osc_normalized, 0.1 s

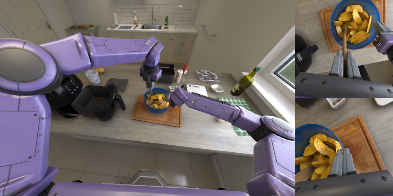R 573 -146 119, 55 -4 -84, -33 -93 -17, 4. L 546 6 275, 12 1 -99, -49 -87 -7, 11. Base. Head 2 48. Camera 129 4 641, 67 3 -74, 4 -100 0

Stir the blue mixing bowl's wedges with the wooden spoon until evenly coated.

[0.000, 0.000, 0.000, 0.000, 0.000, 0.000, 0.93, -0.015, -0.067, -0.004, -0.053, 0.027, -0.003, 1.00, 0.000, 0.000, 0.000, 0.000, 0.000]
